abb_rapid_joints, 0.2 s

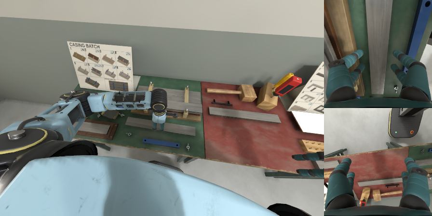R joints 81 121 -62 139 109 -99 -69, 245 -403 291, 0 0 -100, 0 100 0, 112, tips 19 -66 131, 19 66 131, -19 66 131, -19 -66 131. L joints 49 39 -76 118 57 -92 81, 358 99 54, 0 0 -100, -99 -12 0, 63, tips 19 39 131, 19 -40 131, -19 -40 131, -19 39 131. Torso joints 733. Base. Head 16 58. Camera 118 18 618, 51 15 -85, 27 -96 0
T_ROB_R: MoveAbsJ [80.9,120.8,-61.9,139.2,108.7,-99.3,-68.9], vmax, fine, tool0;
T_ROB_R: g_MoveTo 111.7;
T_ROB_R: Set_thumb [18.6,-65.9,131.1];
T_ROB_R: Set_index [18.6,65.7,131.2];
T_ROB_R: Set_middle [-18.6,65.7,131.2];
T_ROB_R: Set_ring [-18.6,-65.7,131.2];
T_ROB_L: MoveAbsJ [49.5,38.8,-76.2,117.7,56.6,-92.4,80.8], vmax, fine, tool0;
T_ROB_L: g_MoveTo 62.8;
T_ROB_L: Set_thumb [18.9,39.4,131.2];
T_ROB_L: Set_index [18.6,-39.6,130.9];
T_ROB_L: Set_middle [-18.6,-39.6,131.1];
T_ROB_L: Set_ring [-18.6,39.1,130.9];
Set_torso [732.8];
Set_base [0.0,0.0,0.0];
Set_head [15.9,58.0];

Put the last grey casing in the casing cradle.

T_ROB_L: MoveAbsJ [47.5,38.4,-77.8,115.2,53.6,-89.4,79.9], vmax, fine, tool0;
T_ROB_L: Set_thumb [18.9,39.1,131.2];
T_ROB_L: Set_index [18.6,-39.9,131.0];
T_ROB_L: Set_middle [-18.6,-39.9,131.1];
T_ROB_L: Set_ring [-18.6,39.4,130.9];
Set_base [0.1,0.2,0.0];
